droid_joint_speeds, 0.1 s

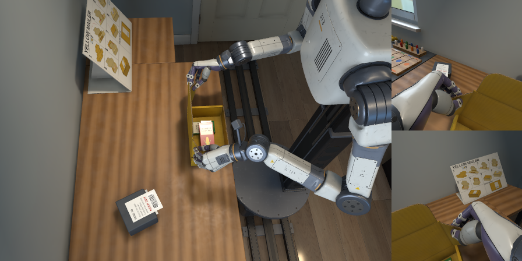R joints -18 14 -15 120 -8 -43 81, 465 -139 193, 46 58 -67, 78 -62 1, 0, tips 14 39 124, 21 51 126, 4 53 125, -13 54 122, -28 48 110. L joints -13 24 -24 120 -14 -46 97, 466 132 192, 46 -59 -67, -79 -61 0, 0, tips 14 -38 123, 21 -51 125, 4 -52 125, -13 -54 122, -28 -49 109. Torso joints 880. Camera 568 620 1256, -8 -47 -88, -100 8 5

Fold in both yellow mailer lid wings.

[-0.13, -0.54, -0.21, -0.06, -1.13, -0.17, 0.74, 1.00, 0.000, 0.000, 0.000, 0.000, 0.000, 0.000, 0.000, 0.000, 0.000, 0.000, 0.000, 0.000, 0.000, 0.000, 0.000, -0.16, -0.62, -0.18, -0.07, -1.24, -0.31, 0.65, 1.00, 0.000, 0.000, 0.000, 0.000, 0.000, 0.000, 0.000, 0.000, 0.000, 0.000, 0.000, 0.000, 0.000, 0.000, 0.000, 0.000]
